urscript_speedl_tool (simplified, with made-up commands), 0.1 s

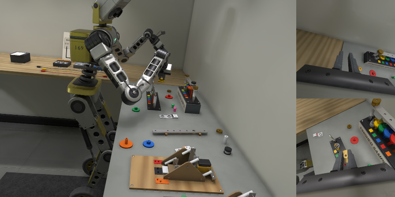R 124 373 1294, 13 77 63, 98 0 -20, 14. L 180 282 1651, 78 62 5, 6 0 -100, 17. Base. Camera 535, 4 37 93, 99 -10 0

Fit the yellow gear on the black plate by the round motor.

right: speedl(in_tool([0.097, -0.121, 0.148, 0.36, 0.04, -0.46]), a=5)
right: rq_move(255)
left: speedl(in_tool([0.000, 0.000, 0.000, 0.00, 0.00, 0.00]), a=5)
left: rq_move(216)
set_base([0.000, 0.000, 0.00])
